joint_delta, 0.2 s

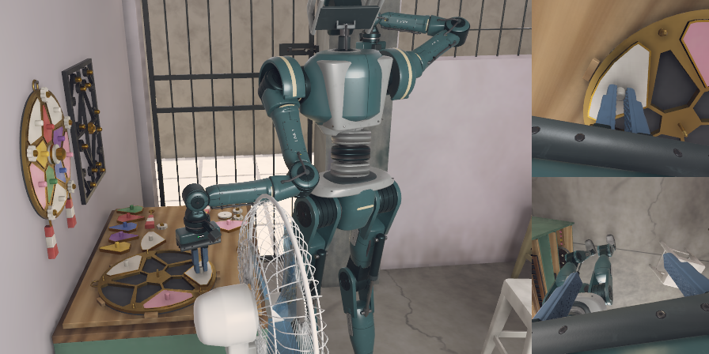R joints -2 113 33 128 -54 97 -132, 285 -304 455, 0 0 -100, 0 -100 0, 110. L joints -44 3 85 94 -134 93 97, -131 559 51, 2 -2 -100, 2 100 -2, 11. Torso joints 491. Base. Camera -1290 934 753, 84 -42 -34, -45 -89 -1

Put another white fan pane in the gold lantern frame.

L503495489508480490509489 B500500500
